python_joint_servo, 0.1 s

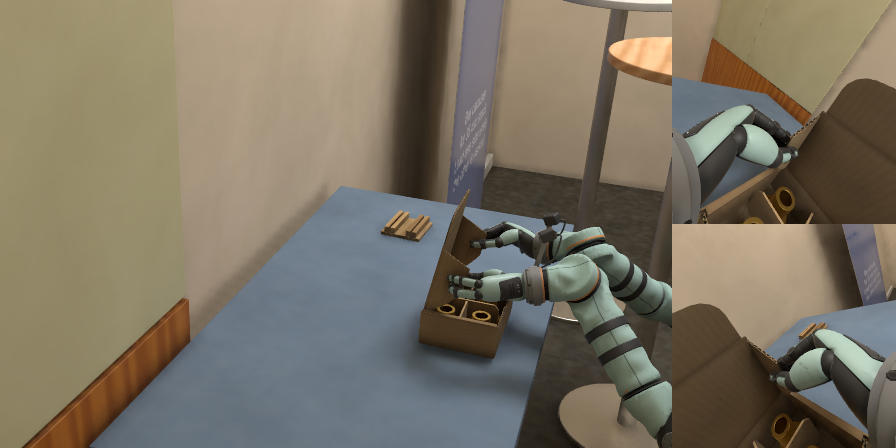R joints 31 -1 -22 108 -21 -80 145, 594 -84 133, 88 40 -25, 41 -91 0, 0, tips 14 32 104, 18 45 106, 4 45 106. L joints 32 -1 -23 107 -20 -81 146, 594 74 133, 87 -41 -26, -43 -90 0, 1, tips 14 -33 104, 18 -47 107, 4 -46 105. Torso joints 230. Base. Camera 374 1384 832, 29 -86 -42, -94 -33 4
right.servo_j([0.542, -0.014, -0.389, 1.886, -0.366, -1.399, 2.527])
right.gripper.move(0.000)
right.move_thumb(0.014, 0.032, 0.104)
right.move_index(0.018, 0.045, 0.106)
right.move_middle(0.004, 0.045, 0.106)
left.servo_j([0.554, -0.012, -0.408, 1.875, -0.355, -1.410, 2.541])
left.gripper.move(0.001)
left.move_thumb(0.014, -0.033, 0.104)
left.move_index(0.018, -0.047, 0.107)
left.move_middle(0.004, -0.046, 0.105)
torso.move(0.230)
base.move(0.000, 0.000, 0.000)

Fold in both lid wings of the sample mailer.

right.servo_j([0.512, -0.009, -0.417, 1.899, -0.372, -1.391, 2.536])
right.move_thumb(0.015, 0.045, 0.099)
right.move_index(0.017, 0.034, 0.102)
right.move_middle(0.004, 0.040, 0.103)
left.servo_j([0.530, 0.011, -0.449, 1.893, -0.348, -1.423, 2.576])
left.move_thumb(0.014, -0.045, 0.099)
left.move_index(0.017, -0.033, 0.101)
left.move_middle(0.004, -0.040, 0.103)
